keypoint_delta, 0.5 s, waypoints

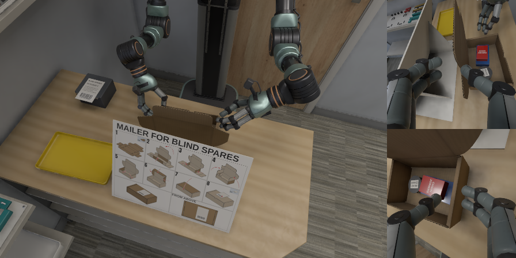R -128 806 588, 35 78 -51, -92 40 -2, 31, tips 0 -24 146, 12 23 147, -12 24 147. L 98 643 447, -81 58 -3, 21 34 92, 28, tips 0 23 145, 12 -22 146, -12 -23 146. Base. Camera 905, 1 84 53, 100 -1 0

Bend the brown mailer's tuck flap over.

R504553482488505500521492500t500508500i500493500m500493500 L450519512498497488504504511t500494501i500507501m500507500 B500500500
